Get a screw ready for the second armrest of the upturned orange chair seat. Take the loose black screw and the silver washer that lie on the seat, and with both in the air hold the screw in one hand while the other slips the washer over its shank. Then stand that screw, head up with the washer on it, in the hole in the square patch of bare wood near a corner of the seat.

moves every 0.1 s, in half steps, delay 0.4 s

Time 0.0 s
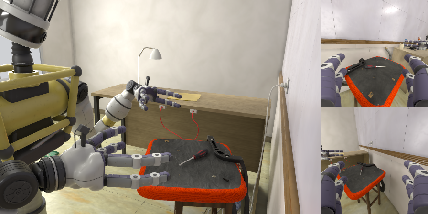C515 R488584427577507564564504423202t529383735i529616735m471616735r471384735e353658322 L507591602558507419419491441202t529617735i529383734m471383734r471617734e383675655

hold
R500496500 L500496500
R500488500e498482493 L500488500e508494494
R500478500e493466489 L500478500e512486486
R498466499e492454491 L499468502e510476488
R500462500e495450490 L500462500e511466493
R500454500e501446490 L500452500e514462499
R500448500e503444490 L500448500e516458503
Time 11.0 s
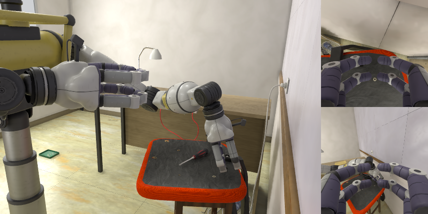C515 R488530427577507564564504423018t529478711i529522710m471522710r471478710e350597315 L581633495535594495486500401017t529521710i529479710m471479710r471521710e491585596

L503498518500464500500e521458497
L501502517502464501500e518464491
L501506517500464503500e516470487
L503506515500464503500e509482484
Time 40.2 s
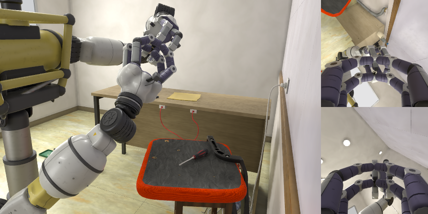C515 R500507485533431565574562527000t529488710i529511710m471515711r471484711e379633403 L500515495492548413567438459006t529516709i529485708m471486708r471515708e476526670

L500498506
L501494511
hold
hold
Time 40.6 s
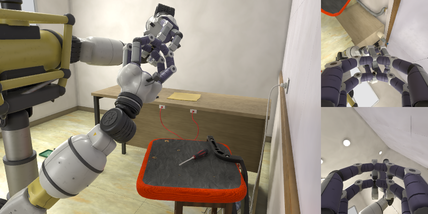C515 R500507485533431565574562527000t529488710i529511710m471515711r471484711e379633403 L500515494492548413567438459010t529518710i529483710m471483711r471518710e476526669

hold
hold
Lt500495500i500505500m500505500r500495500
hold
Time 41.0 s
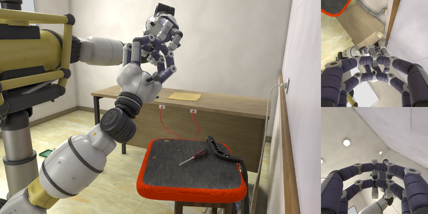C515 R500507485533431565574562527000t529488710i529511710m471515711r471484711e379633403 L500514496492548413567438459010t529518710i529483710m471483711r471518711e475526670

Lt500495500m500505500r500495500
Lt500496500i500505500m500505500r500495500
Lt500496500m500504500r500496500
Lt500501500i500501500m500501500r500499500
Lt500499499i500503498m500504498r500496498
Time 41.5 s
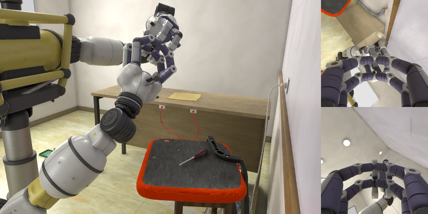C515 R500507485533431565574562527000t529488710i529511710m471515711r471484711e379633403 L500514495492548413567438459003t529514710i529486710m471486711r471515711e475526670

L500502497t500498499i500504498
L500502494t500496498i500506497m500507497r500493497
L500502494t500498499i500503499m500504498r500496498
L500502494
Lt500499499i500502499m500503498r500497498
